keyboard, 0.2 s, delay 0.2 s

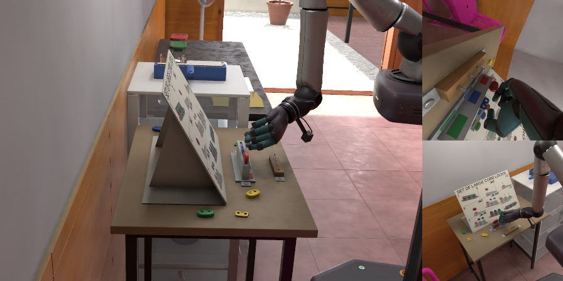R 109 523 1314, -92 39 -5, 6 2 -100, 8, tips 18 30 107, 18 63 108, 6 43 74, -10 40 66, -22 39 60. Base. Camera 1373, 2 37 93, 100 -4 0

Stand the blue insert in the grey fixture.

> a2 f4 x4 thumb 0 2 -1 index 0 -2 -1
